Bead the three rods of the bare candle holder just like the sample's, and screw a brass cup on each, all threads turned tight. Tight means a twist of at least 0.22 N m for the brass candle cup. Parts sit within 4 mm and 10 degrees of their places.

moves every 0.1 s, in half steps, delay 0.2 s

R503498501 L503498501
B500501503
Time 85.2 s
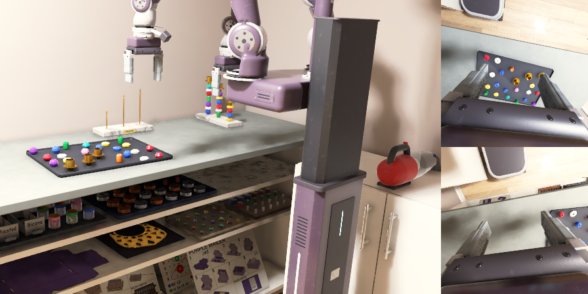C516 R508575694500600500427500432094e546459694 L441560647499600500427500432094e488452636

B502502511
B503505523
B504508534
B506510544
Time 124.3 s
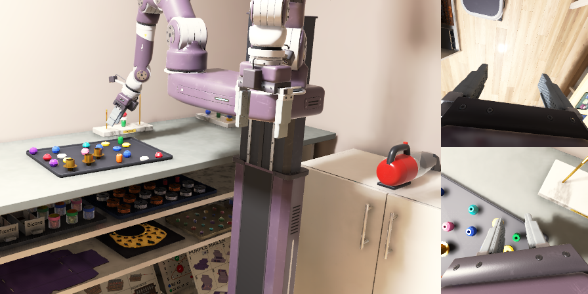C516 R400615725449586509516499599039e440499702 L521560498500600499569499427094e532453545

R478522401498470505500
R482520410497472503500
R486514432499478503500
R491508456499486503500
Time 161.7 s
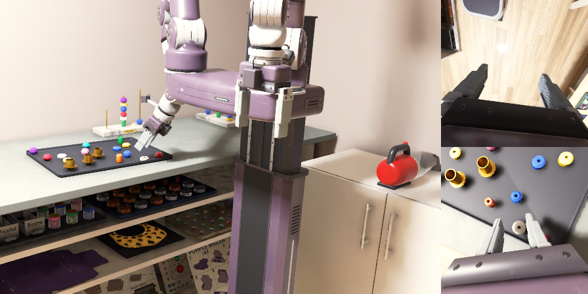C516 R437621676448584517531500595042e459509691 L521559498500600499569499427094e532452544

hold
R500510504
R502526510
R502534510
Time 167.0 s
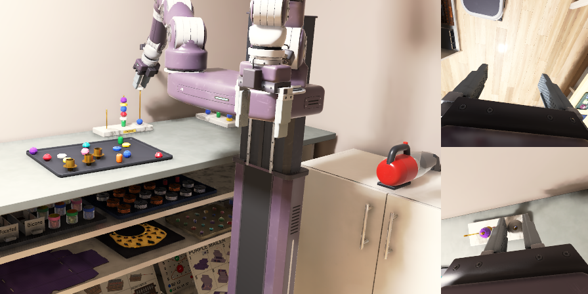C516 R417589793464584541575500566030e453498718 L521560498500600499569500427094e532452545

R500586500
R499588498
R501582497
R501564497
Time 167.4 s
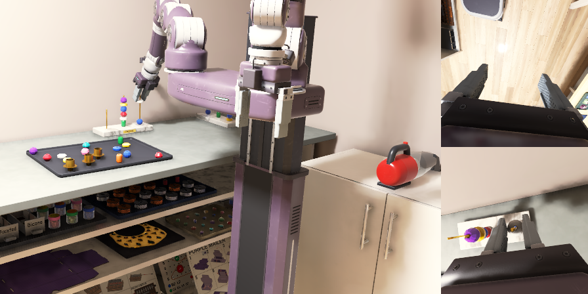C516 R417606793464584540575500566030e452512721 L521559498500600499569500427094e532452545

R501544497
R501520497
R499504498
hold
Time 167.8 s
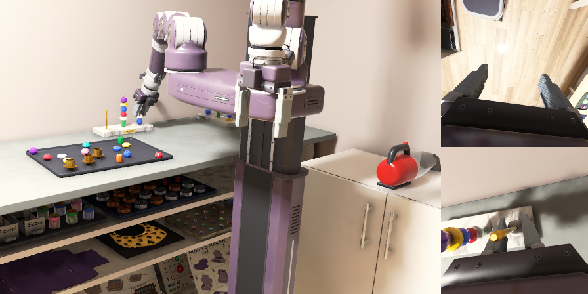C516 R417618793464584541575500566030e452522721 L521559498500600499569500427094e532452544

hold
R501504497498500501512
hold
hold
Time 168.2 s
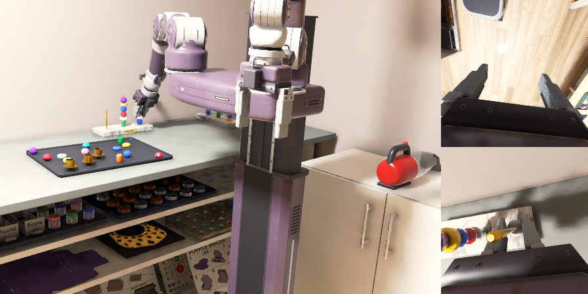C516 R417618793464584541575500566030e452522722 L521560498500600499569500427094e532452544

hold
R502492495
R514478482502498499500
R525462466502492499500
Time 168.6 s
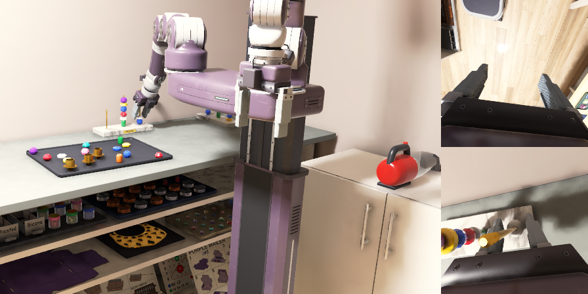C516 R417619793463584541575501566042e452522722 L521559498500600499569499427094e532452545

R523452444499480498500
R511452425497470499500
R481470415498464501500
R450494412498462501500
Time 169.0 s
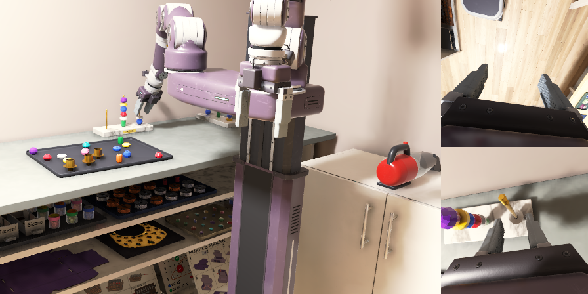C516 R421611784460584537568499574042e456507719 L521559498500600499569499427094e532452545

R432506409498462501500
R427510406498464501500
R427510408498464501500
R430508409498464501500e453496484 Le500502500
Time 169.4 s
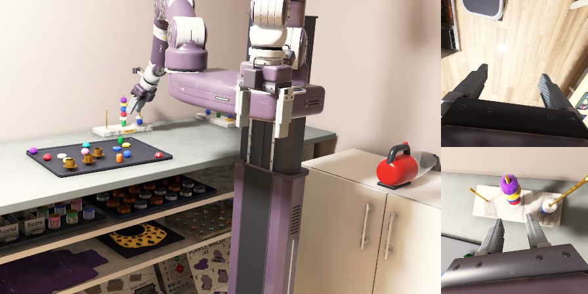C516 R410610765451584525545500589042e449504714 L521559498500600499569499427094e532452545

R430508409498464501500
R430510409500464500500
R429508408500464500500
R429508408498464501497
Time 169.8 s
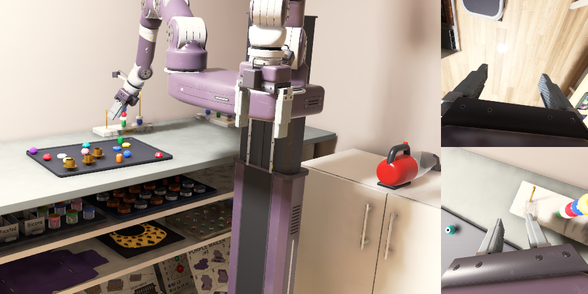C516 R394612746447584511520500598042e439503710 L521560498500600499569500427094e532453545

R431508411498464501500
R431508411498464501500
R432508411498464501500
R433508412499464503500
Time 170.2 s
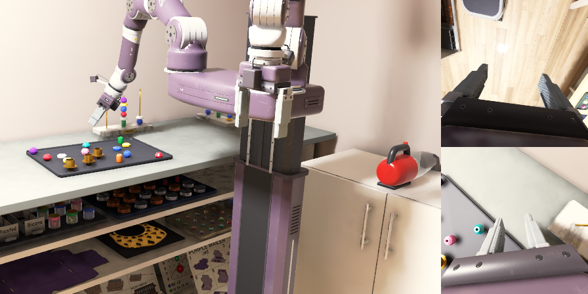C516 R378615726446584496493500600039e428505703 L521560498500600499569499427094e532453545

R432508411501464502500
R433508412500466500500
R434508414498466501500
R433508412499464503500
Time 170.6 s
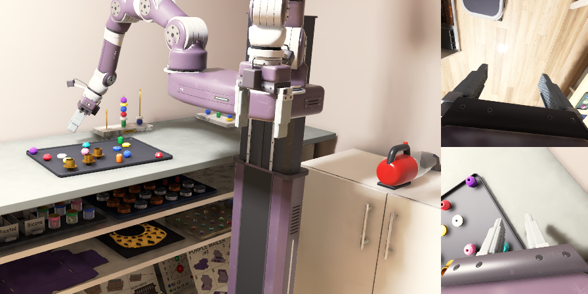C516 R363617706449584482466500594039e416509694 L521560498500600499569499427094e532453545

R434508414501466502500
R437506417500466500500
R450506434498472501500
R464504452499480503500
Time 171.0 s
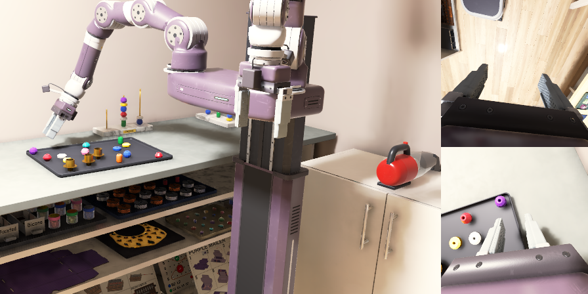C516 R347620687456584469443500582039e407516684 L521560498500600499569499427094e532453545

R482500475
hold
hold
hold
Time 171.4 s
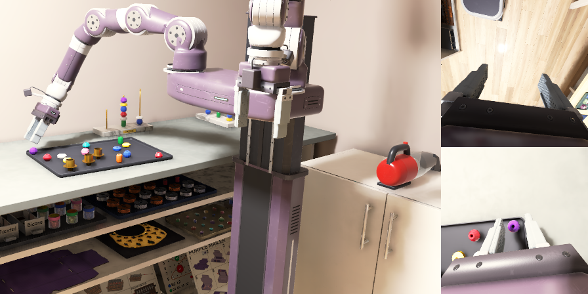C516 R340621678460584464433500574039e404519680 L521560498500600499569499427094e532453545

hold
hold
hold
R504498500
hold
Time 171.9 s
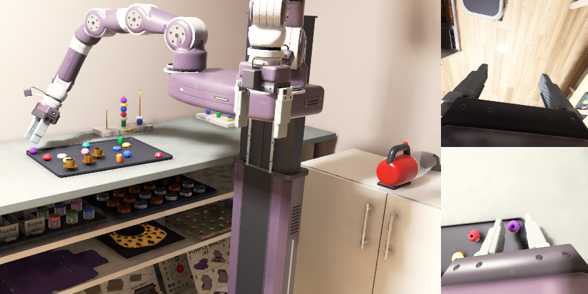C516 R341621678459584464433500574039e404519680 L521560498500600499569499427094e532453545

hold
R502496499
hold
R503506497500498500500
R505524490
R504534488
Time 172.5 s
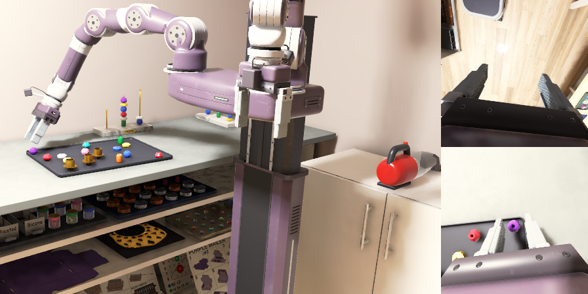C516 R341621678460584464433500574039e404520680 L521560498500600499569499427094e532453545

R502536495
R502526499
hold
R504508499500500500481
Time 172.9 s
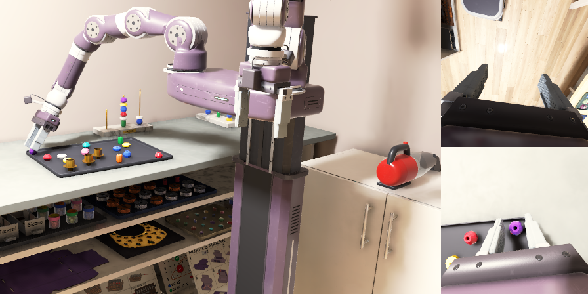C516 R341628677460584463432500574038e404526679 L521560498500600499569500427094e532453545

hold
hold
hold
R504502499499502498500
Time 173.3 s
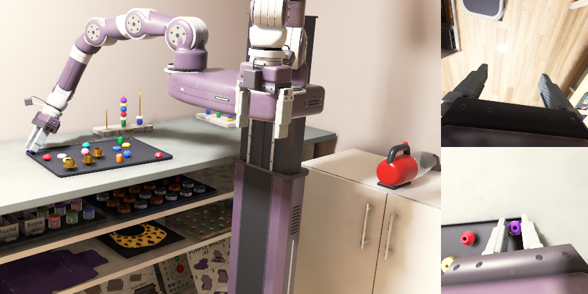C516 R341628677459584463432499574027e404527679 L521560498500600499569500427094e532453545

R502482499499502498490
R505458502499506498500
R514440520500516500500
R531438540500524500500
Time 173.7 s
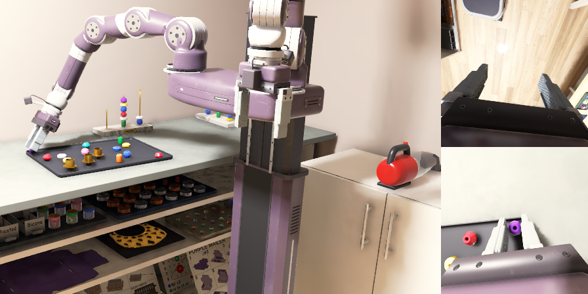C516 R341625677459584464434500575027e404522679 L521560498500600499569499427094e532453545

R545450560499530498500
R555462575499532498500
R560468582500532500500
R561472583500534500500
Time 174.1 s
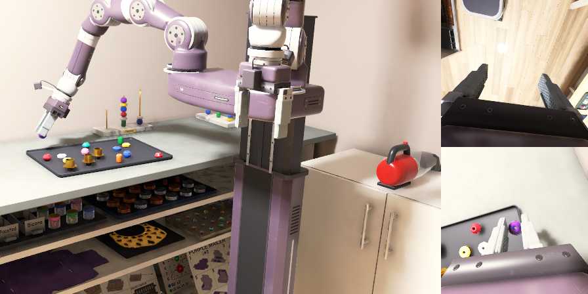C516 R350614689452584474452500588027e410508685 L521560498500600499569500427094e532453545

R561472583499534498500
R561470583501532497500
R561470583502532499500
R560472582502532499500
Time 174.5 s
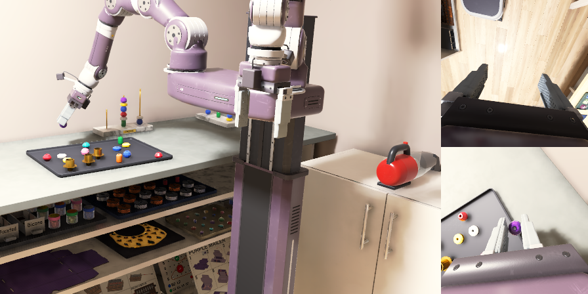C516 R362608708447584486476500597027e420500693 L521560498500600499569499427094e532453545

R560472582500534500500
R561470583500534500500
R563472583501532497500
R560472582501532497500
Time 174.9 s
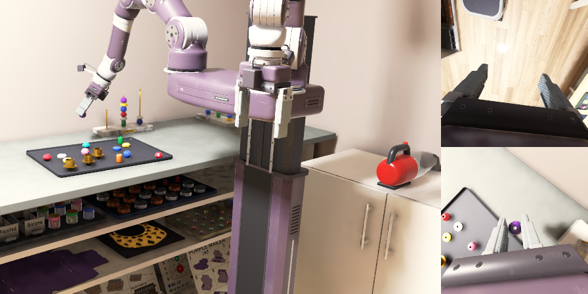C516 R376602727445583500501500600027e430494700 L521560498500600499569499427094e532453545

R561470583502534499500
R563470583500534500500
R563472583500534500500
R563472585502534499500
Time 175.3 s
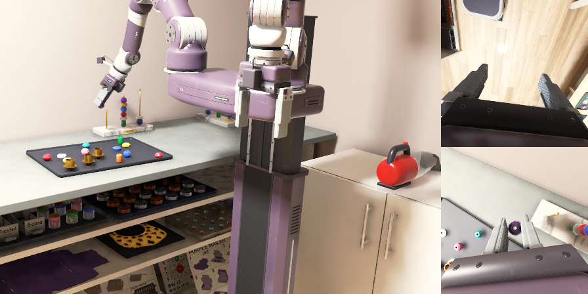C516 R389596745447584513526501597027e439490705 L521560498500600499569500427094e532453545

R561470583502532499500
R560470582502532499500
R563470583502534499500
R562472581502534499500
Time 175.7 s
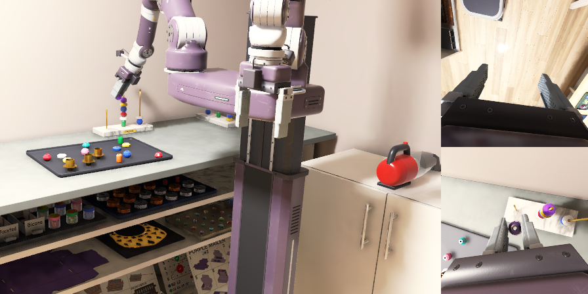C516 R403590764452584526549501587027e448488709 L521559498500600499569500427094e532453545

R562472581502532499500
R559472578502530499500
R548476563502526499500
R535482544502520499500
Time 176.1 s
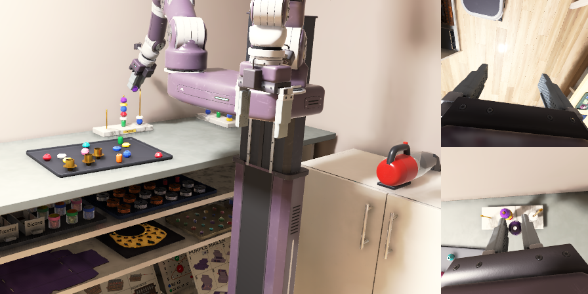C516 R416584782460584537569501573027e454488713 L521559498500600499569500427094e532453545

R518490523
hold
R501496497500502500500
hold
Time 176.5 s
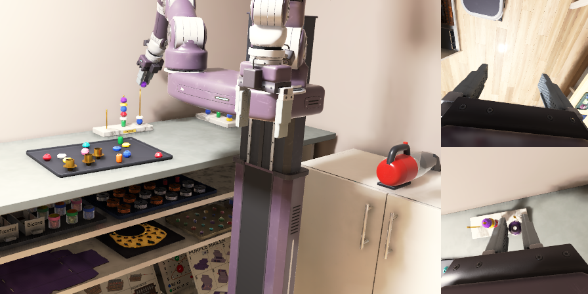C516 R421582789464584541575500567027e456489714 L521559498500600499569500427094e532453545

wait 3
R499498496
R497498497
hold
hold
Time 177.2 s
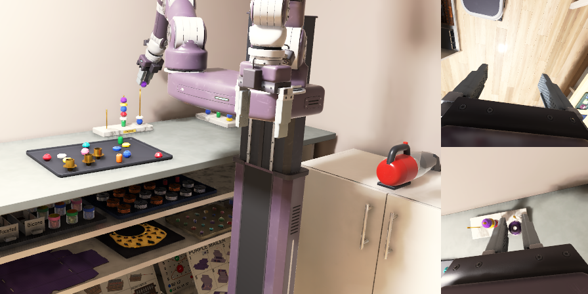C516 R421582788464584541575500566027e456488714 L521559498500600499569499427094e532453545

R501498497
hold
R493500505
R481502518
R479506523
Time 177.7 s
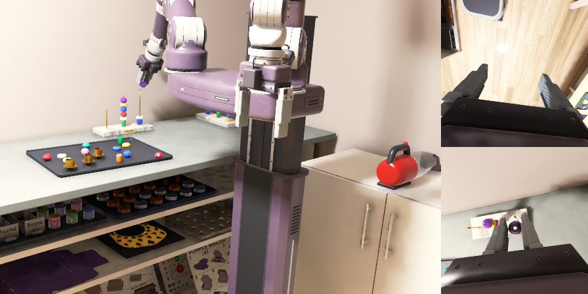C516 R420582789464584541575500566027e455489714 L521559498500600499569500427094e532453545

R485512517
R492518507
R498524501
R501540497
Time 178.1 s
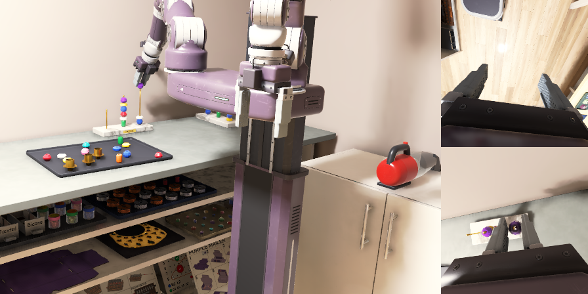C516 R417586793464584541575500566027e453495717 L521559498500600499569499427094e532453545

R501566497
R500584500
R499594498
R499584498
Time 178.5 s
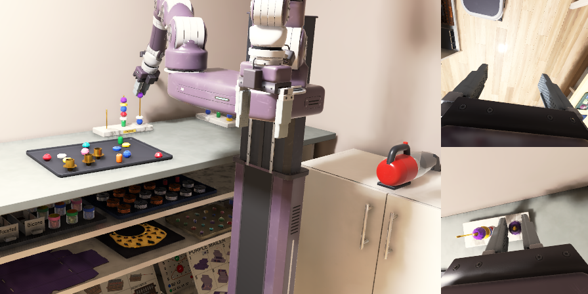C516 R417600793464584540575500566027e453506719 L521560498500600499569500427094e532453545

R501566497
R501536497
R501512497
hold
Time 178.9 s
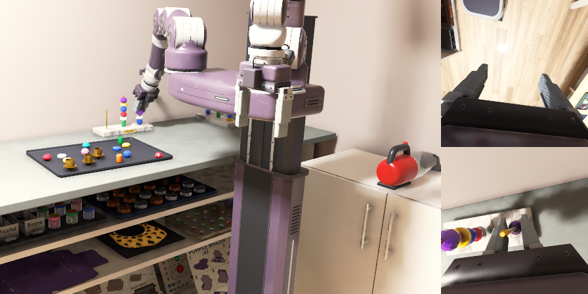C516 R417614793464584541575500566027e452518721 L521559498500600499569500427094e532453545

hold
hold
R501504497499498498512
hold
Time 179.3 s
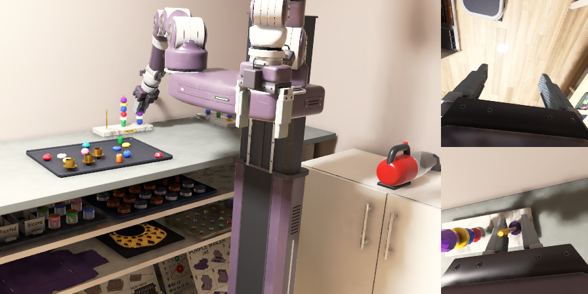C516 R417614793464584541575500566027e452518721 L521560498500600499569500427094e532453545

hold
R499498498
R505488491
R517474478
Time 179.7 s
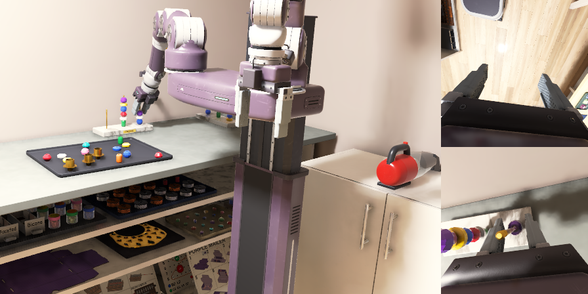C516 R417615793464584541575500566039e452519721 L521559498500600499569499427094e532453545

R528460461
R533452442500496500500
R524464424498492501500
R502492411498490501500e501460470
